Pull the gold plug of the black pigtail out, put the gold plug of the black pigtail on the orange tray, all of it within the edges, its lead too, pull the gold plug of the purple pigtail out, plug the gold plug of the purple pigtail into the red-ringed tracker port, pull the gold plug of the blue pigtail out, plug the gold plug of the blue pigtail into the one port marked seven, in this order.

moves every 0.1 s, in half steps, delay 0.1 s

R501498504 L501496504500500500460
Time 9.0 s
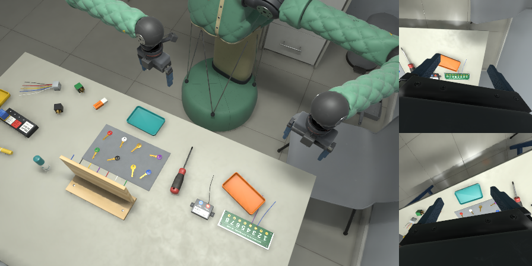C562 R463727435500600500580500440110e372686521 L582715358500600500580500440110e676697434

L494498501500498500460
L485502497498498500460
R498496502 L467508491496494501460e477478480
L447514483494490501460e467472472
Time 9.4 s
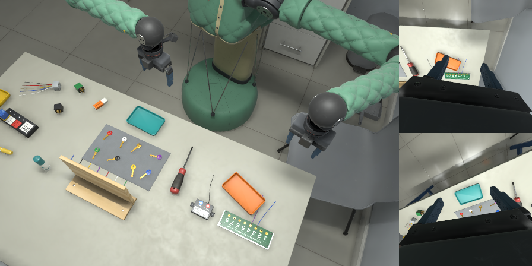C562 R463727435500600500580500440110e372686521 L580716357500600499581499441063e675696434

L429522474493486504460e456462464
L415526467491484504475
L409530464491482504500
L404530463491482506500
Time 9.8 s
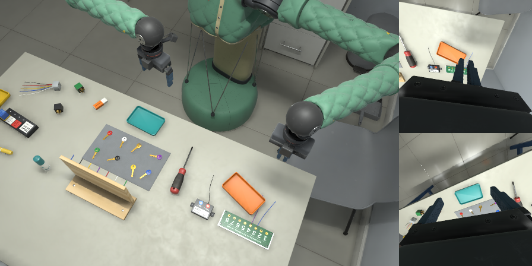C562 R463727435500600500580500440110e372686521 L561723349499600493588498452009e665686426

L406530463491482506500
L406530463489482504500e421448455
L406530463489482504500
L406526463489482504500
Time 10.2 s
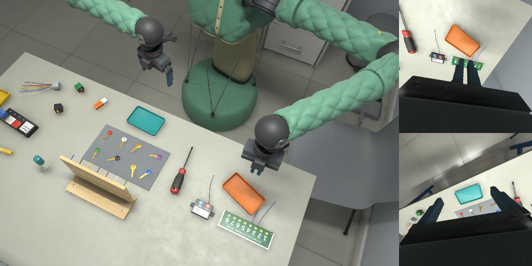C562 R463727435500600500580500440110e372686521 L544729342497599487593498462009e654679419

L408530462489482504500
L406530463489482506500
L411530464489482506500e414520451
L415530465489482504500e414532451
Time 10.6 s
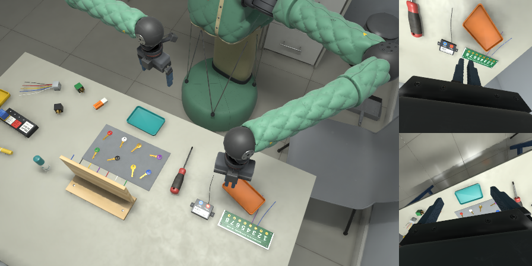C562 R463727435500600500580500440110e372686521 L522737332496598479597499476009e633674408

L431534472493484504500
L445532481493488504500
L465536489
L481540496
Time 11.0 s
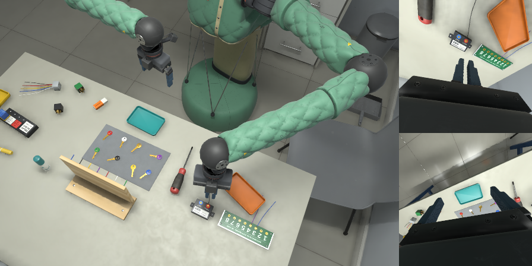C562 R463727435500600500580500440110e372686521 L510745328497597475599499485009e624677403

L491542498
R500498502 L498536498e477514489
L500528502
L501516504
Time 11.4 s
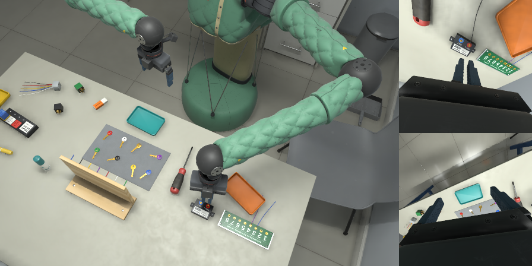C562 R463727435500600500580500440110e372686521 L508754327497597474599500485009e621680402

L501510504
L498506502
L498504502
hold
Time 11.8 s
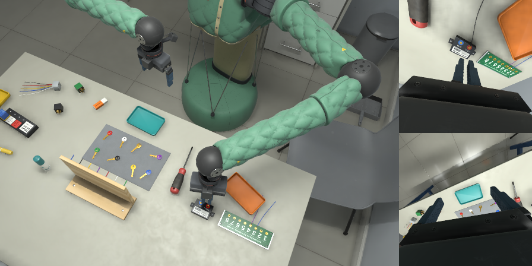C562 R463727435500600500580500440110e372686521 L508757327496597474599500485009e620681401

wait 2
L501496504
hold
L501494506
L501492506
hold
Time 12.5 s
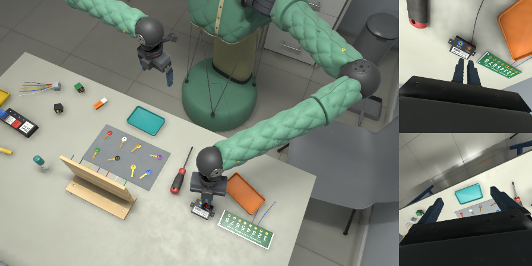C562 R463727435500600500580500440110e372686521 L509757327496597474599500485009e621681401

hold
hold
L501506504
L503516503
L504528501500502500500
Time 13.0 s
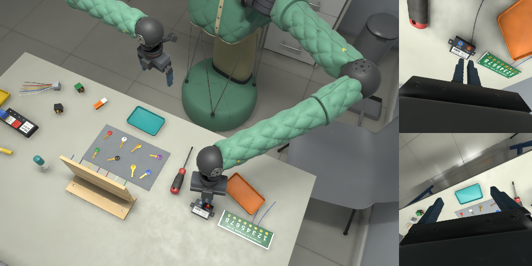C562 R463727435500600500580500440110e372686521 L509758327496597474599500485009e621682401

L504534501500504500500e484514491
L505538503500506500500
L505536503
L505528503
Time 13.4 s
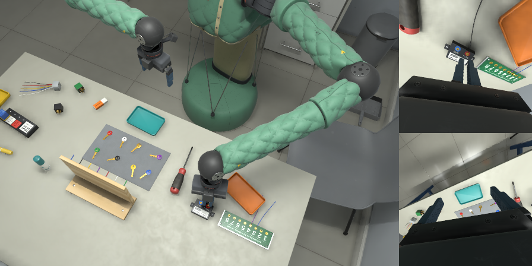C562 R463727435500600500580500440110e372685521 L510765327496597475598500482009e621683401

L503520503
L500512502498502500500
L500508502
L500504502500500500500
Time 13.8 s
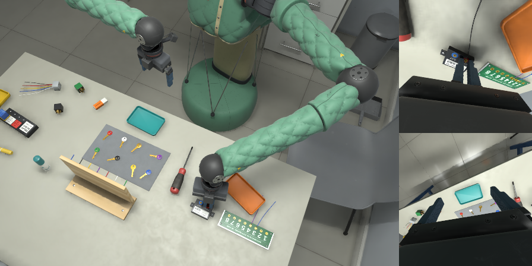C562 R463727435500600500580500440110e372686521 L510771327495597474598500481009e621686400

hold
hold
hold
L499496504500500500490
hold
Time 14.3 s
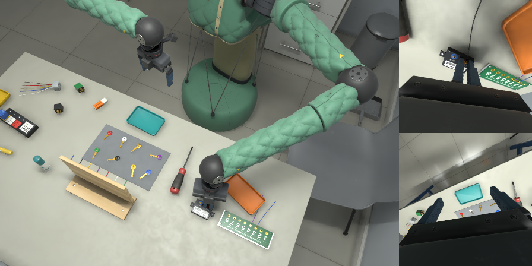C562 R463727435500600500580500440110e372686521 L510772327495597474598500481009e621686400

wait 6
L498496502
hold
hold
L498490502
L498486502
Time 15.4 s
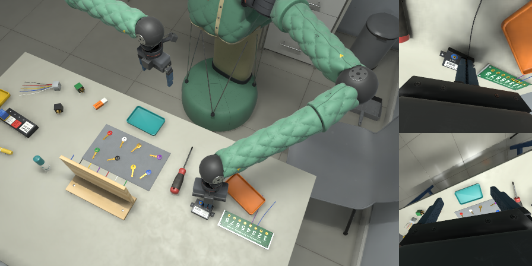C562 R463727435500600500580500440110e372686521 L510772327496597475598500481003e621686400

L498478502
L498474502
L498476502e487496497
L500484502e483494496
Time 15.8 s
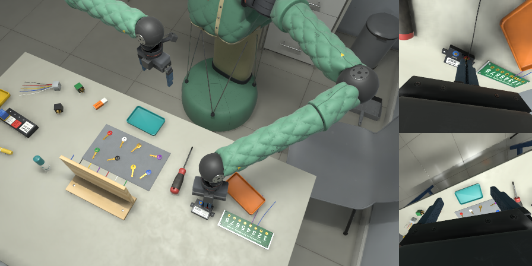C562 R463727435500600500580500440110e372685521 L510768327495597475598500481003e621686400

hold
L500494502
hold
hold
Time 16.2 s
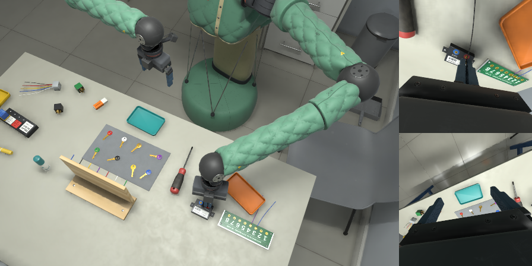C562 R463727435500600500580500440110e372686521 L510767327495597475598500481003e621684401

L499484504
L501470504
L505450503
L513436503500498500500
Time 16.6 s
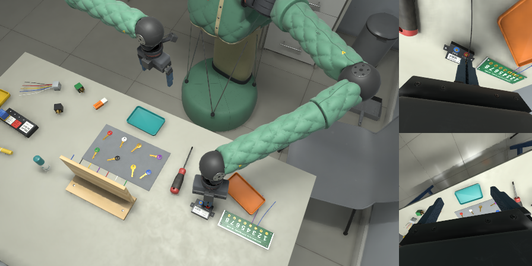C562 R463727435500600500580500440110e372686521 L510764327495597474598500481003e622684401

L526444505500486500500
L540466504500474500500e507490505
L548484504500468500500
L552490505500464498500
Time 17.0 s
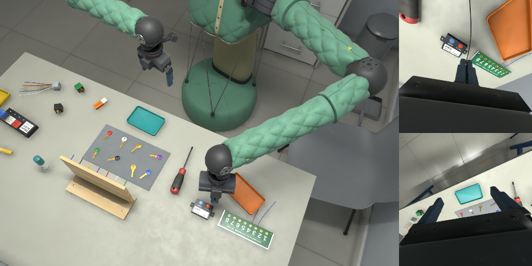C562 R463727435500600500580500440110e372686521 L516754327498597474600500494003e626681403

L557498508500462498500e521524504
L557498508500464500500e523532503
L563500507500464500500
L561498507500464500500
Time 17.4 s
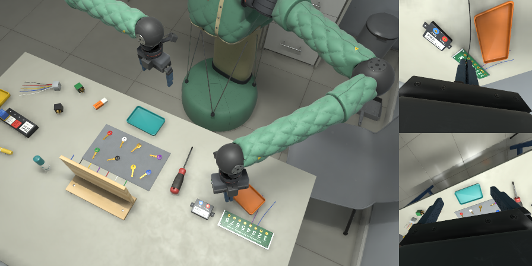C562 R463727435500600500580500440110e372686521 L530755328506597475597500524003e636685407

L559498508500462498500
L559498508502462498500
L559498508502464500500
L557498508500466500500
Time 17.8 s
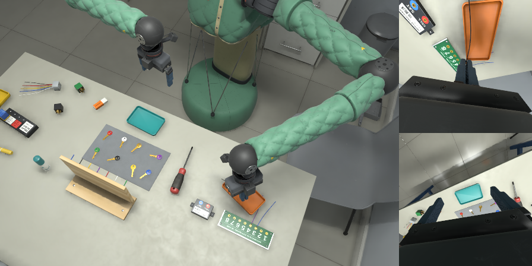C562 R463727435500600500580500440110e372686521 L543755330513597478587500549003e643688410

L553498507500468498500
L544498507500472498500e509504504
L530496506500480500500e500498500
L517496504500488500500
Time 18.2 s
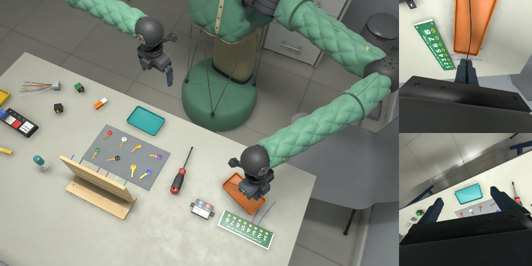C562 R463727435500600500580500440110e372686521 L552756331517597481576499565003e647690412

L507496503
hold
hold
L501496504
L501498504
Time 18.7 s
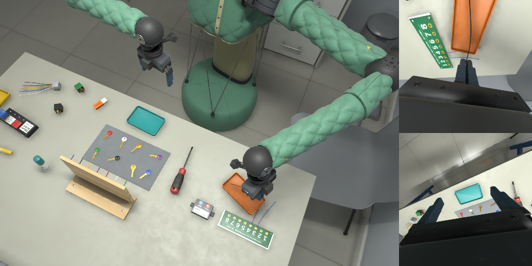C562 R463727435500600500580500440110e372686521 L553756331518597481574499568003e648690413

L500506502500504500500
L498518502500506500500
L498538502500508500500
L500550502498508500500
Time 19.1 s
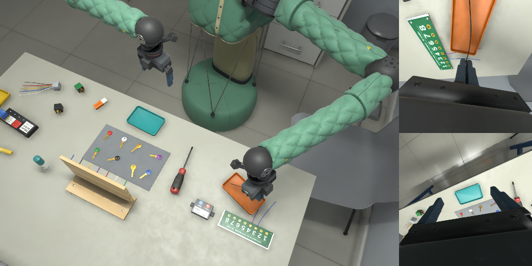C562 R463727435500600500580500440110e372686521 L553758331517597481575499566003e648690412

L500550502
L500538502
L499526504e481498490
L499518504e481496490
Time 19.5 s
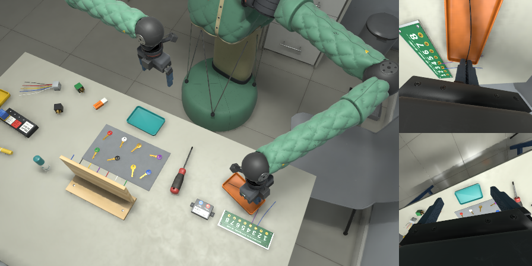C562 R463727435500600500580500440110e372686521 L553768330517597480578500563003e648694412

L498510502500500500500e483508489
L500510502e485516489
hold
L500498502
